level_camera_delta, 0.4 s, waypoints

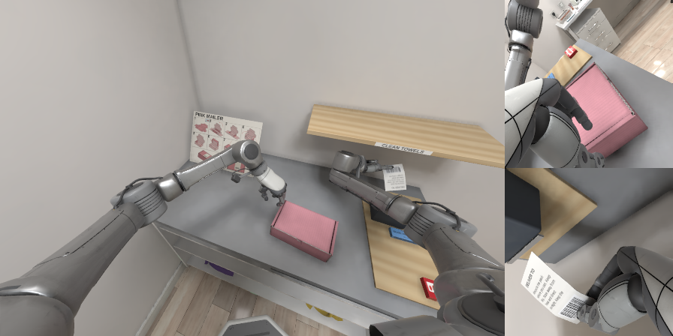R 601 505 551, 97 -18 -16, 24 76 61, 0, tips 17 43 134, 18 54 135, 7 48 68, -11 46 60. L 77 541 396, 5 99 9, -88 0 47, 21, tips 14 -25 135, 16 -77 136, 7 -47 81, -11 -44 71. Base. Head -7 42. Camera 682, 0 68 74, 100 0 0

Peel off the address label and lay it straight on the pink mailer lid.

R423485479500468489500t501513495i502488495m500500500r500499500 L500500499500500500499t500500500i500500500m501500499r500500500 B500500500 E501500
